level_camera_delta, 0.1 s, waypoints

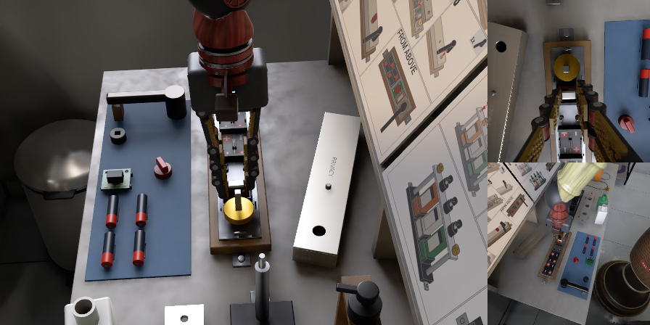R -24 652 603, 3 99 -12, -100 2 -6, 23. Camera 707, -1 72 69, 100 2 0

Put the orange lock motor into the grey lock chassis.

R500505499503500503491
